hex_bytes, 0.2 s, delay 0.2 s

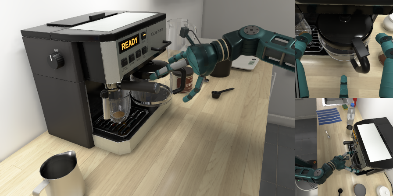R 63 287 642, -69 63 35, 67 38 64, 146, tips 0 -81 153, 70 41 153, -70 41 153. Camera 1334, -2 48 88, 100 5 0

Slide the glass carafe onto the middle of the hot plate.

7DF82A7D387E86A7EE35F8008137F67BA7D77F78427DF7F8
